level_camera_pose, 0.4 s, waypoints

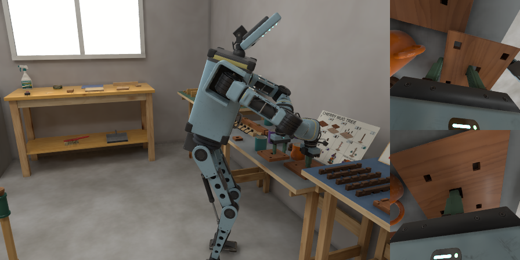R 631 679 1514, 0 100 0, 31 0 -95, 0. L 499 650 1630, 0 100 0, -95 0 -31, 54. Base. Camera 706, 0 29 96, 100 0 0
R658670629500600500531500405000 L625662658500600500405500469054 B500500500

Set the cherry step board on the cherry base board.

R656662626500600501531501405000 L626662656500600500405500468044
